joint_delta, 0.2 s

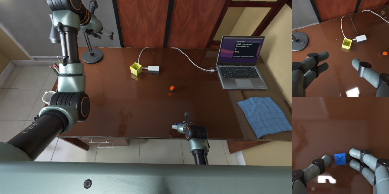R joints -22 -7 104 -3 -54 83, 402 -198 773, 47 3 -88, 7 -100 0, 33, tips 0 -26 145, 12 25 146, -12 25 146. L joints 45 2 89 14 -102 74, 688 200 1152, 50 -21 -84, -37 -93 0, 43, tips 0 30 145, 12 -29 147, -12 -30 147. Torso joints 809. Camera 121 2 1555, 51 1 -86, 2 -100 0

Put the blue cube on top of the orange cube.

R500500499500500500496t500503500i500496500m500496500 L500500500500500500501t500500501i500500500m500500500
